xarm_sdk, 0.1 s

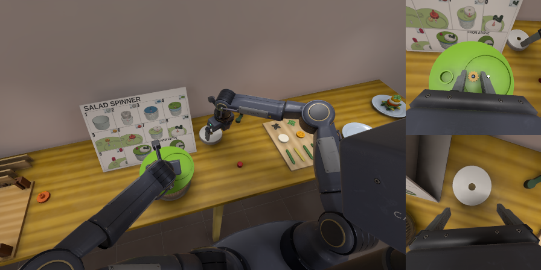R 604 -6 81, 16 5 -99, 35 -94 1, 110. L 448 252 143, 62 -5 -79, -8 -100 0, 32. Base. Camera -1 212 840, 62 -15 -77, -26 -97 -2
right.set_servo_cartesian([604.5, -6.0, 81.0, 179.7, -9.6, 20.4])
right.set_gripper_position(850)
left.set_servo_cartesian([447.6, 251.6, 142.9, 179.8, -38.2, -4.5])
left.set_gripper_position(249)
base.move(0.0, 0.0, 0.0)

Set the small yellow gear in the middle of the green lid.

right.set_servo_cartesian([604.4, -5.9, 81.0, 179.7, -9.7, 20.4])
left.set_servo_cartesian([447.9, 252.3, 146.5, 179.8, -38.1, -4.4])
